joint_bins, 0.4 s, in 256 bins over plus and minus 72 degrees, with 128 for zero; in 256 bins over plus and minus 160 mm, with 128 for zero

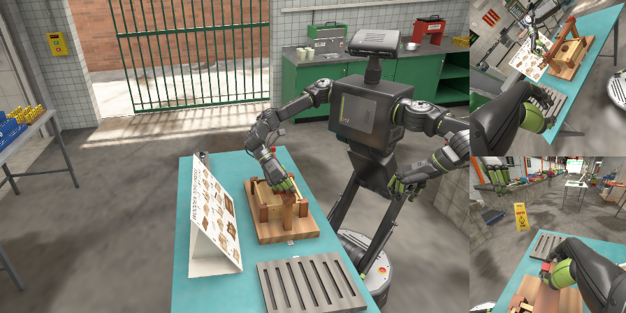R joints 73 15 -63 63 105 -70 -9, 528 51 224, -46 33 -83, 54 84 3, 5, tips 16 32 124, 17 60 126, 7 45 63, -10 43 56, -22 41 51. L joints 81 85 -63 101 118 -80 -43, 403 381 310, 1 0 -100, -50 87 -1, 19, tips 15 -30 125, 24 -64 126, 6 -64 125, -10 -41 66, -22 -39 59. Torso joints 456. Base. Camera 1233 695 903, -50 -71 -49, -80 60 -6

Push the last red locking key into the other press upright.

128 128 128 128 128 128 128 10 128 116 131 127 140 132 128 128 128 128 128 128 128 128 128 128 128 128 128 128 128 128 51 128 128 128 128 128 128 128 128 128 128 128 128 128 128 128 128 128 128 128
